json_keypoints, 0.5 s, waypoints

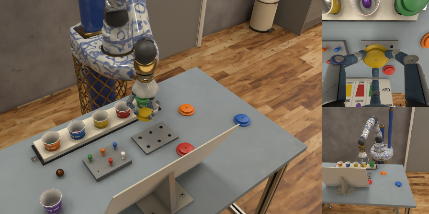R 507 -149 124, 1 0 -100, 48 87 1, 48, tips 0 -31 146, 28 16 146, -27 16 146. Base. Camera 1257 -663 949, -59 46 -66, 59 81 4
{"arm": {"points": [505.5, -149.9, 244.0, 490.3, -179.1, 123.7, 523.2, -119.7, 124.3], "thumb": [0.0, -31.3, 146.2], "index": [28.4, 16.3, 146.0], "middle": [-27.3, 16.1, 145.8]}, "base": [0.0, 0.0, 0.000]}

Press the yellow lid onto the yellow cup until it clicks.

{"arm": {"points": [425.8, -244.1, 235.8, 413.6, -267.7, 115.8, 439.3, -221.3, 115.8], "thumb": [0.0, -22.3, 143.5], "index": [16.9, 9.6, 142.3], "middle": [-16.3, 9.1, 142.8]}}
